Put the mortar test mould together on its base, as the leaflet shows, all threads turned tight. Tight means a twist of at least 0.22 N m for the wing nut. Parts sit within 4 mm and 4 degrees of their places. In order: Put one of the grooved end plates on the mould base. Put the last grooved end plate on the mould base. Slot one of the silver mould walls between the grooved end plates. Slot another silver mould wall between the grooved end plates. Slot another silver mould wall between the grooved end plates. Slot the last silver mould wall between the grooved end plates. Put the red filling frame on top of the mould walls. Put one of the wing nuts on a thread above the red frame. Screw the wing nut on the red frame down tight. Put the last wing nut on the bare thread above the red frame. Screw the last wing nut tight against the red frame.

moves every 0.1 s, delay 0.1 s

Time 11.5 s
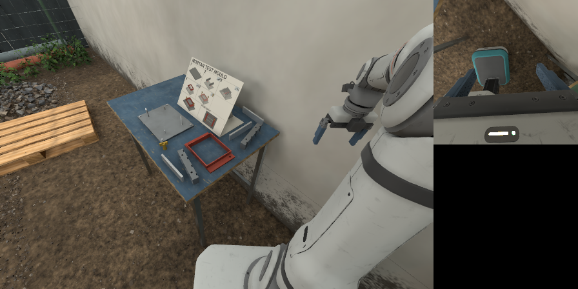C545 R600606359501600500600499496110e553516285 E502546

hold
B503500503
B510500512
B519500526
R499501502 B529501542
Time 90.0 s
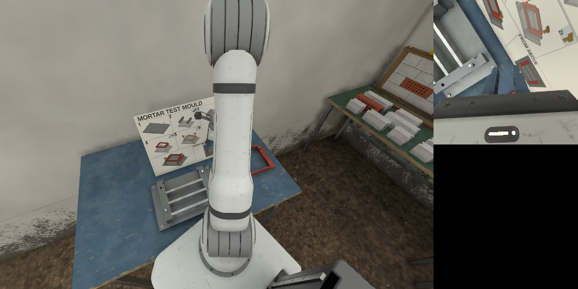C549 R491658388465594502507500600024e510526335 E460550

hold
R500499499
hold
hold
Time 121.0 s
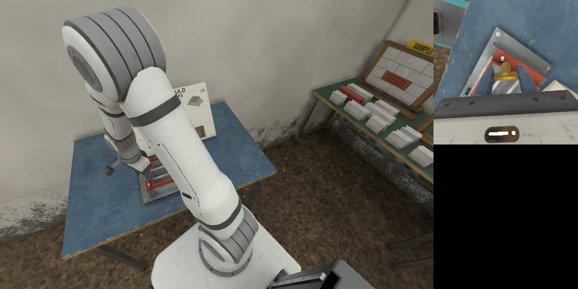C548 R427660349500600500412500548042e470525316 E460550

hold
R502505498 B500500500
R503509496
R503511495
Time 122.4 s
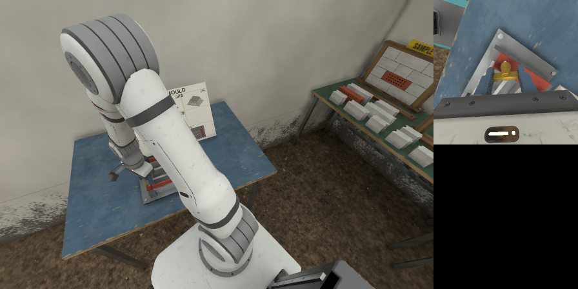C548 R429666348500600500412500548042e466528318 E460550

R501506499
R500507499
R500506500
R500505500
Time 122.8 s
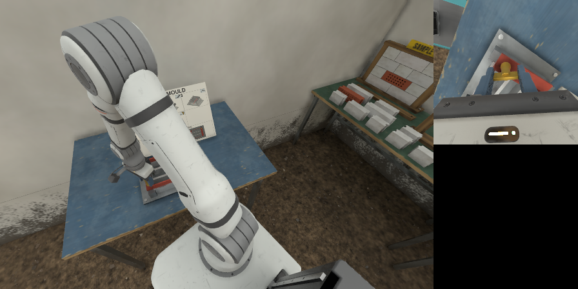C548 R429669347500600500412500548042e465530320 E460550

R500504500
R500503500500504500500
R500503501500523500500
R500503501500544500500
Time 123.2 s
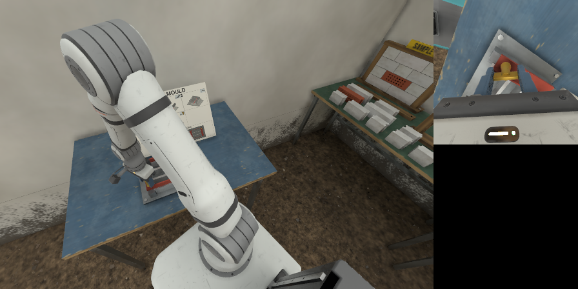C548 R428670347500600500414500552042e464530320 E460550

R500503501500555500500
R500503501500558499500
R500503501500559499500
R500503501500559499500
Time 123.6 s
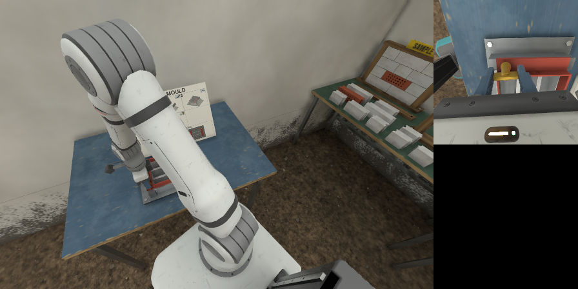C548 R428670348499600500474500597042e464530320 E460550

R501503500500558499500
R501503500500554499500
R501503500500536499500
hold
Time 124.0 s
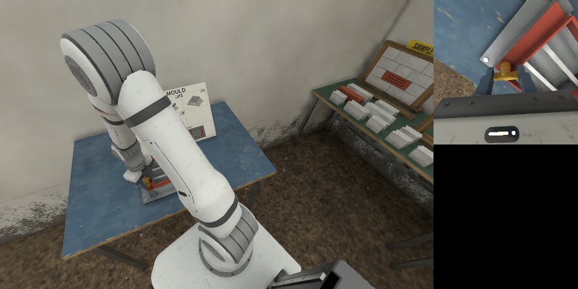C548 R429670348499600500548500588042e464530320 E460550

hold
R500503500500501499500
hold
hold
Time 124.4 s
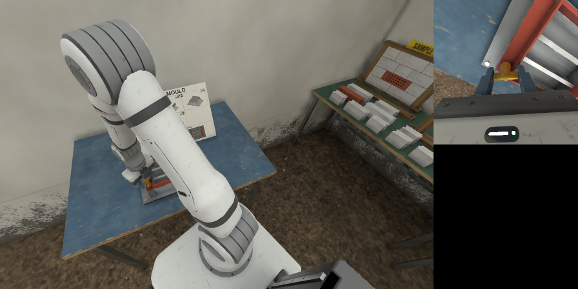C548 R428670348500600500554500584042e464530320 E460550

R500503500500500500510
hold
hold
hold
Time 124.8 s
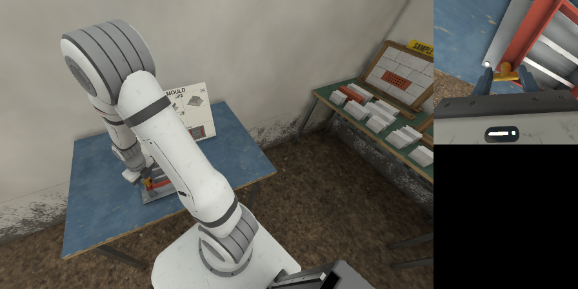C548 R429671348499600500554500584052e464530320 E460550

R499499501
R490496508500498500500
R483494517500496500500
R491495525500496499500
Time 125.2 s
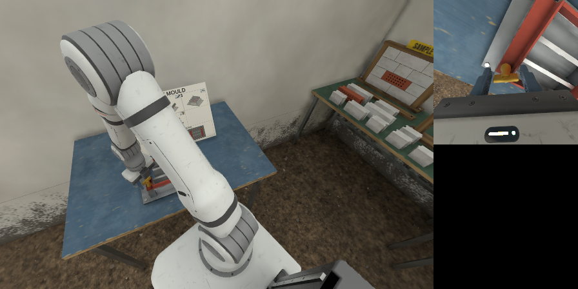C548 R426670350499600500552500585052e463531321 E460550

R505498528500496500500
R517499523500496500500
R521500514500495500500
R521500503500495500500
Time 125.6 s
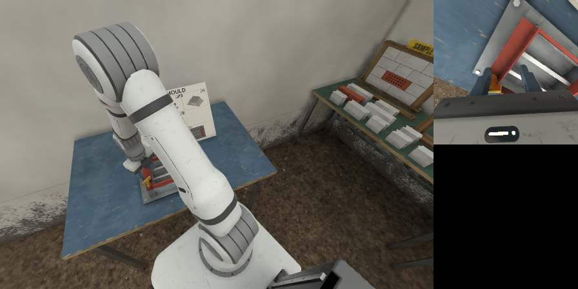C549 R429669359500600500547500588052e466532326 E460550

R520500495500495500500
R518499489500495500500
R517500485500495500500
R508500481500496500500
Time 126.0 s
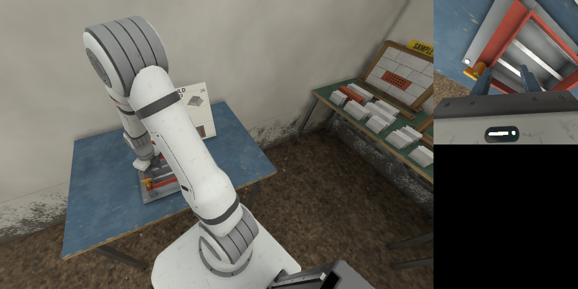C548 R437669357500600500541500591052e469529324 E460550

R498500480500496500500
R487500482500495499500
R482500487500495499500
R478500496500495500500
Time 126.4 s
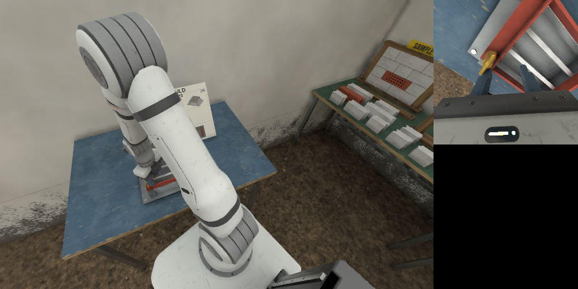C548 R435669350500600500534500594051e467529321 E460550

R478500504499495500500
R479500511500495500500
R482500515500496501500
R491500519500496501500
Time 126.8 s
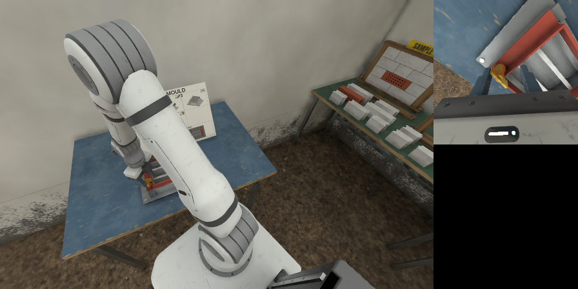C548 R426669352501600500528500596052e463531322 E460550

R501499522500496500500
R511500518500495500500
R517500511500495500500
R520500503500495500500
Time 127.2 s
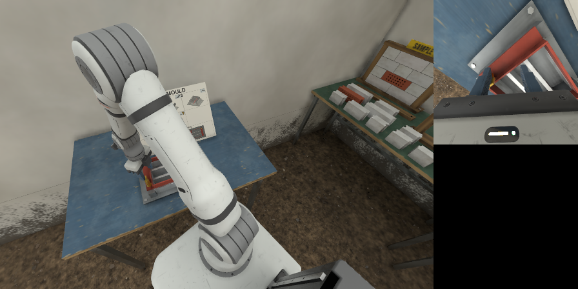C548 R428669359500600500522500598052e465532326 E460550

R520500498500496500500
R519500491500496500500
R515499485500495500500
R506499479500495499500
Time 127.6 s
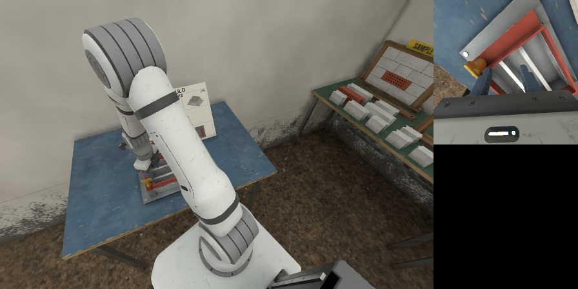C549 R435669358499600500516500599051e468530324 E460550

R496500478500495499500
R487500483500495500500
R480500490500495500500
R477500497500495500500
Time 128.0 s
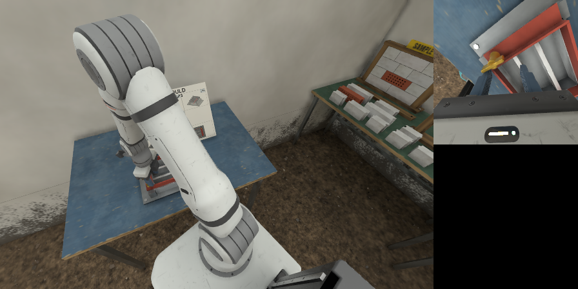C548 R431669350500600500508500600051e466529321 E460550

R476500502500496500500
R479500509500496500500
R485500516499496500500
R494500521500495501500
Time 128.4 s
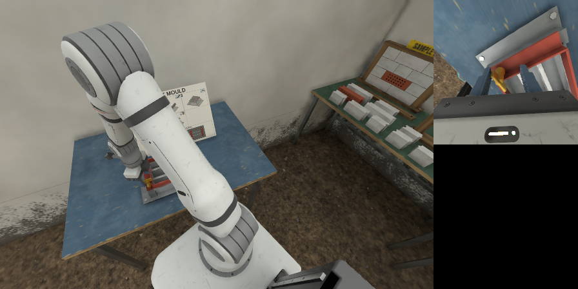C548 R423669354501600500501500600052e462532323 E460550

R502500522500495501500
R511500516500495500500
R518500509500496500500
R521500503500496500500
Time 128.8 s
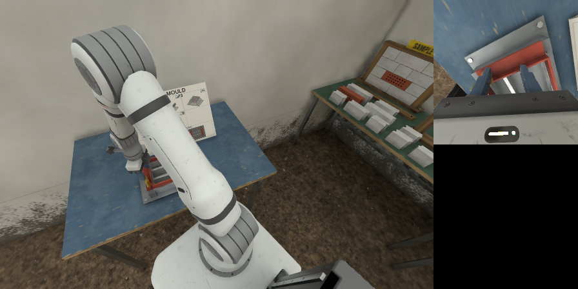C548 R426669360500600500495500600052e464533326 E460550

R521499499500495500500
R518500491500495500500
R512500482501495500500
R503500477501495500500
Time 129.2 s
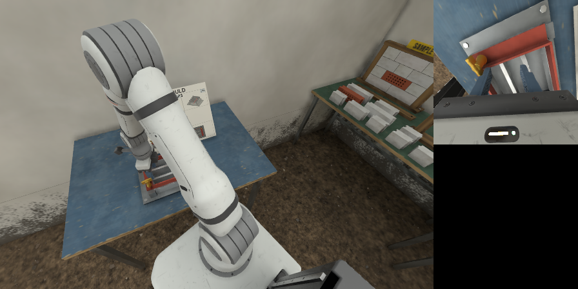C549 R433669357499600500488500599051e467530324 E460550

R495500478500495499500
R486500484499496499500
R480500490499496500500
R477500496500496500500
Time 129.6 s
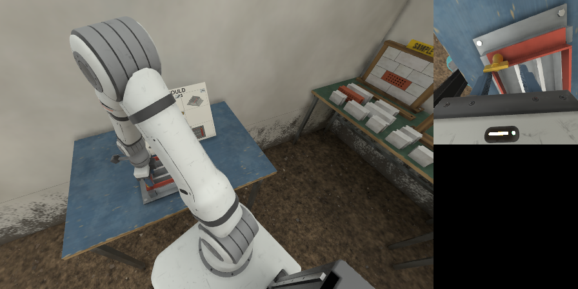C548 R430669351500600500482500598051e464530321 E460550

R476500501500495500500
R480500509500495500500
R487500518500495501500
R497500522500496501500
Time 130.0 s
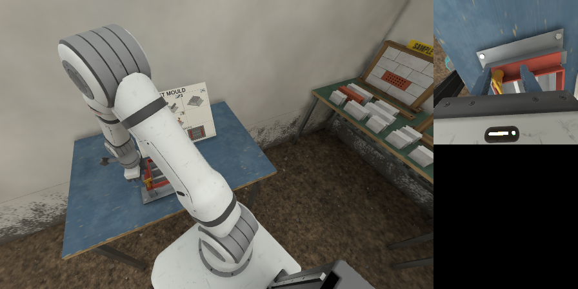C548 R422669352500600500476500597052e461533322 E460550

R505500521500496500500
R512499515500496500500
R517499509500495500500
R521499503500495500500
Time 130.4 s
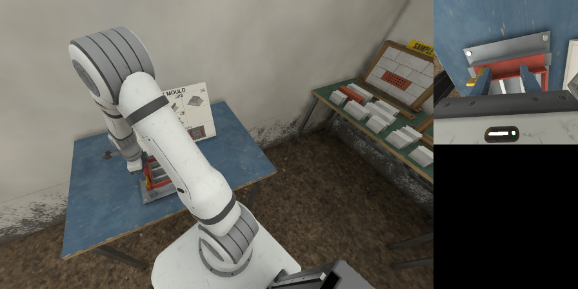C548 R424669359500600500470500595052e463533326 E460550

R522500498500495500500
R518500489500495500500
R511500480500495500500
R500500478500495500500
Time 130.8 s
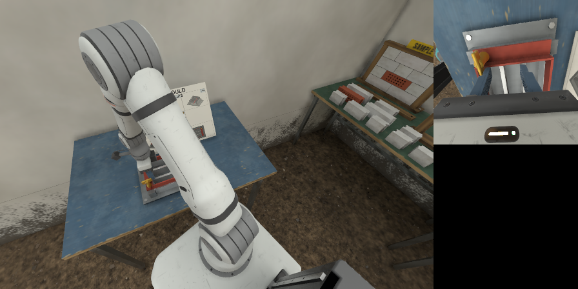C549 R431669357499600500463500593051e466531324 E460550

R491500479500495499500
R484500484500495499500
R480500488500496500500
R478500495500496500500
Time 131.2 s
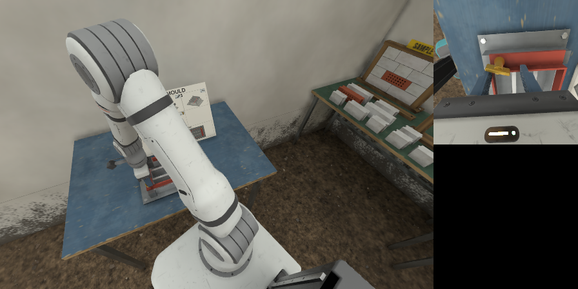C548 R428670350500600500457500590052e463531320 E460550

R481500500500496500500
R501501499
R522501494
R524500493
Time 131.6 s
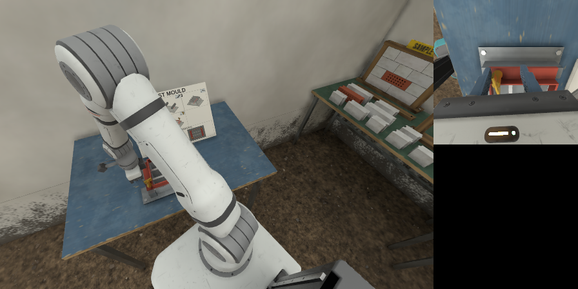C549 R425670349500600500453500588052e463531320 E460550

hold
hold
R499500500499500500460
R501500500500500500460
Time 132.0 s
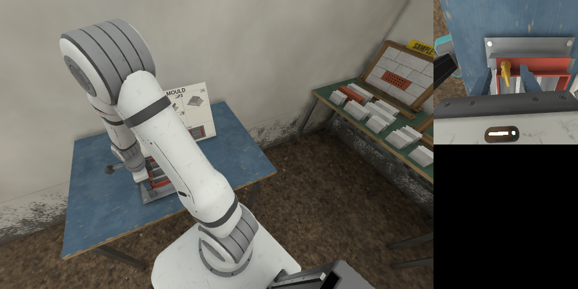C548 R429670347500600500453500588052e464530320 E460550

R501500500500500500460
R500500500500499500460
R500500500500500500464
hold
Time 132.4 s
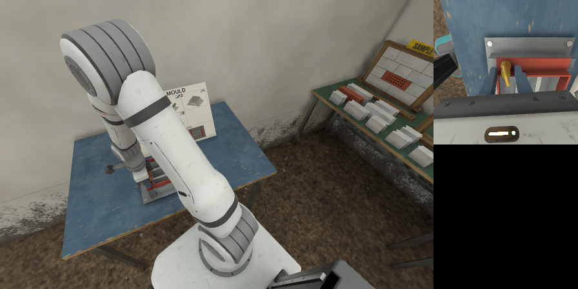C548 R429670347500600500453500588022e464530320 E460550

hold
hold
hold
hold
R500500500500522500500
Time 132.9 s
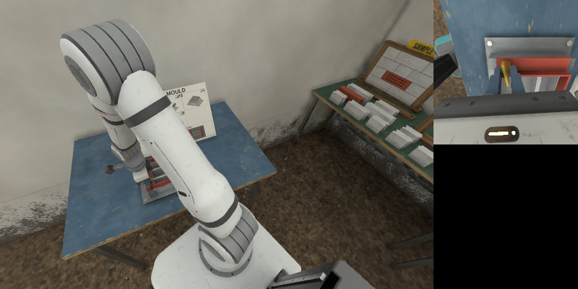C548 R429670348500600500453500588015e464530320 E460550

R500500500500545500500
R500500500500557500500
R500500500500558500500
R500500500500558500500
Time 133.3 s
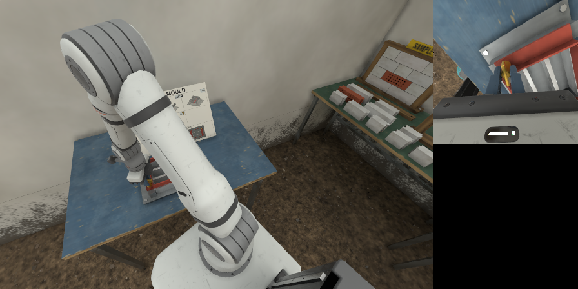C548 R429670348500600500532500595015e464530320 E460550

R500500500500558500500
R500500500500558499500
R500500500500554499500
R500500500500535500500
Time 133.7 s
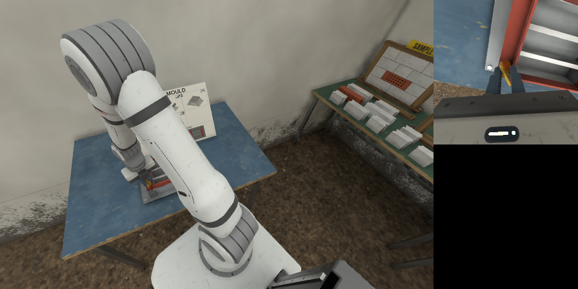C548 R429670348500600500585500553015e464530320 E460550

R500500500500515500500
hold
hold
R500500500500502500519
hold
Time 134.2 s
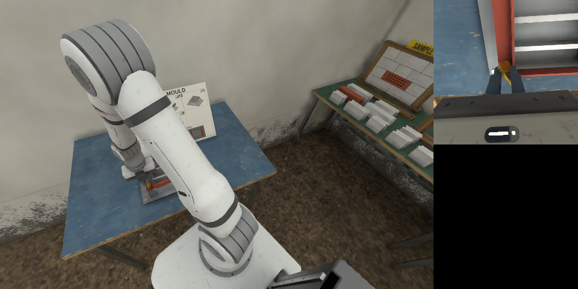C548 R429670348500600500591500542015e464530320 E460550

hold
hold
hold
hold
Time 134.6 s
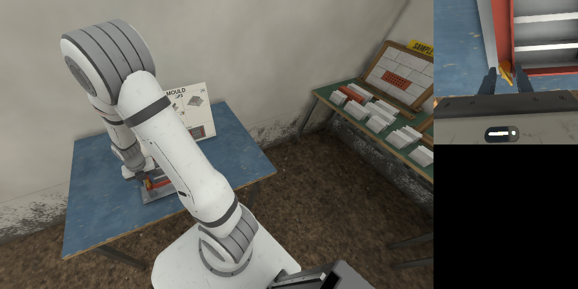C548 R429670348500600500591500541034e464530320 E460550

hold
hold
R500483500
R503466500
R515457503500503501500
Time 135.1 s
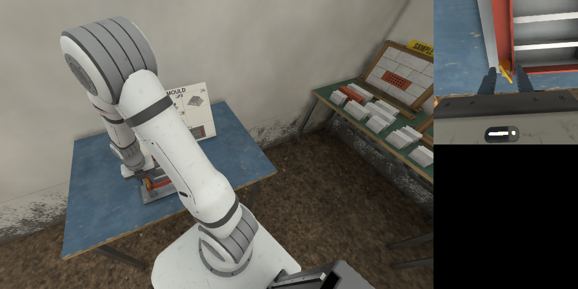C549 R429664347500600500591500541034e469526317 E460550

R530462506500506500500
R544478511500507500500
R554494513500507499500
R558504513500508499500
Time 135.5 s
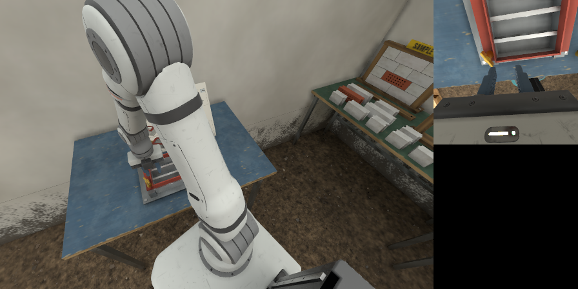C548 R445654351500600500595500533034e483519312 E460550

R558507513500508500500
R558509513500508500500
R559509513500508499500
R559509514500508499500
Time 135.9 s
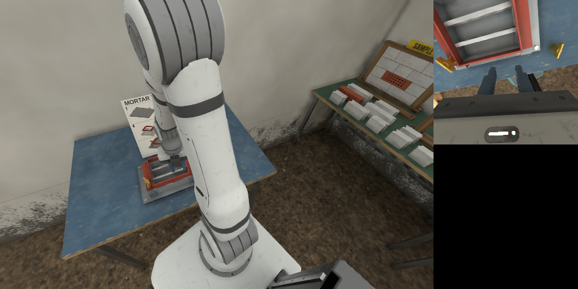C548 R472657357499600499598501520034e493518315 E460550

R558510514501508499500
R557513513501508499500
R554517512500507499500
R542522510500506500500
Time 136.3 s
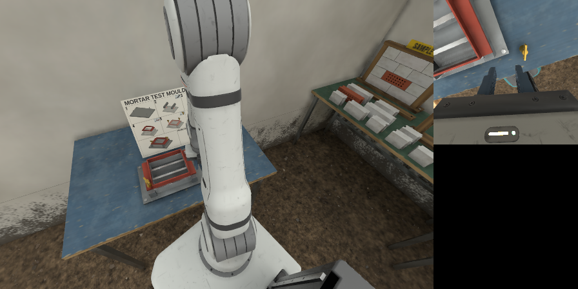C548 R493662362500600500599501510034e501520322 E460550

R528525508500505500500
R514518504
hold
R501501500501500499500
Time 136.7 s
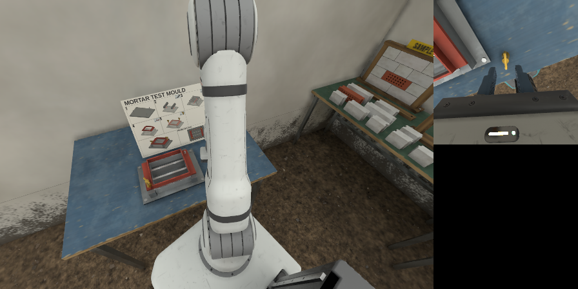C549 R500669363499600499600501506034e504523330 E460550

hold
R500500500
R500502500
R499516500
